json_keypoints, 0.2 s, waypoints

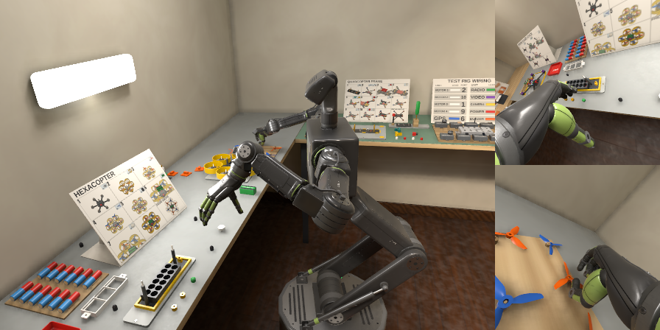R 346 -686 852, 19 -32 -93, 43 -82 38, 8, tips 18 31 106, 18 63 108, 6 43 74, -10 40 66, -21 39 60. L 401 398 1009, 0 -1 -100, -94 -35 0, 96, tips 15 12 123, 21 -106 124, 4 -106 125, -13 -107 122, -28 -104 102. Base. Camera 203 1358 1590, 10 -91 -39, -99 -8 -8
{"right": {"points": [322.9, -646.6, 963.2, 339.6, -674.2, 846.8, 351.5, -696.9, 857.2], "thumb": [17.6, 30.6, 106.2], "index": [17.9, 63.4, 107.7], "middle": [6.0, 43.2, 74.2], "ring": [-9.7, 40.1, 66.1], "little": [-21.4, 39.5, 59.6]}, "left": {"points": [401.3, 398.4, 1129.3, 346.6, 377.6, 1009.5, 455.4, 417.9, 1009.0], "thumb": [15.0, 12.0, 123.1], "index": [21.1, -105.7, 124.2], "middle": [4.0, -106.2, 125.3], "ring": [-12.6, -106.9, 121.5], "little": [-28.2, -104.4, 102.2]}, "base": [0.0, 0.0, 0.000]}

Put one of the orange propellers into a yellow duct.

{"right": {"points": [323.2, -646.9, 960.8, 338.7, -673.3, 843.9, 351.1, -696.7, 854.3], "thumb": [17.8, 30.0, 106.5], "index": [17.3, 63.0, 108.1], "middle": [6.0, 43.3, 74.2], "ring": [-10.1, 40.2, 66.7], "little": [-21.2, 39.5, 59.6]}, "left": {"points": [402.0, 398.7, 1128.8, 347.2, 378.3, 1009.0, 456.1, 418.2, 1008.6]}, "base": [-0.2, 0.2, 0.000]}
